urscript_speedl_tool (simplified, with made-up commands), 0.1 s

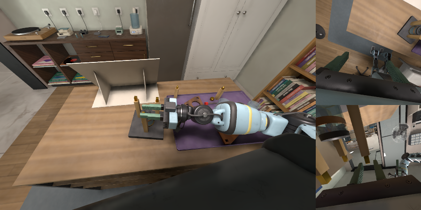R -51 319 240, -100 0 8, -8 0 -100, 30. L -343 120 45, 0 100 0, 97 0 26, 110. Base. Camera 503, 0 76 65, 100 0 0

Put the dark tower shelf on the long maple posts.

right: speedl(in_tool([-0.047, -0.028, -0.080, 0.08, 0.32, 0.07]), a=5)
right: rq_move(186)
left: speedl(in_tool([0.000, 0.000, 0.000, 0.00, 0.00, 0.00]), a=5)
left: rq_move(0)
set_base([0.000, 0.000, 0.00])
